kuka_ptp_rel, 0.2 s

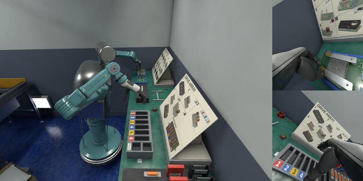R joints 84 119 -21 134 106 -88 46, 339 -419 240, 0 0 -100, 94 -35 0, 96, tips 15 -12 123, 21 106 124, 4 106 125. L joints 138 81 -116 118 59 -87 85, 524 458 70, 1 -1 -100, -67 -74 0, 24, tips 15 -27 125, 24 -66 126, 6 -67 125. Torso joints 134. Base. Camera 255 -1069 701, 13 85 -52, 99 -17 -3

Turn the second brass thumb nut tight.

R: PTP_REL {A1 -0.02, A2 -0.01, A3 0.09, A4 -0.02, A5 0.04, A6 -0.05, A7 0.01}
L: PTP_REL {A1 -2.39, A2 -9.70, A3 -0.10, A4 -7.38, A5 6.35, A6 -12.24, A7 23.90}
L: GRIP(24.2)
